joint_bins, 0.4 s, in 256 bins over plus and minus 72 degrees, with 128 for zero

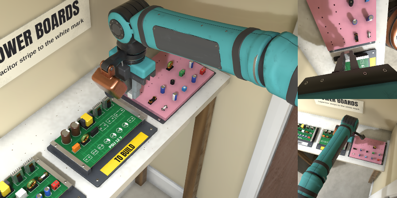R joints 0 13 96 0 72 -97, 772 2 41, 0 -1 -100, -99 -14 0, 14. Camera 174 539 873, 48 -48 -73, -68 -73 3

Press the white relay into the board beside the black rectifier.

117 127 130 128 128 139 0
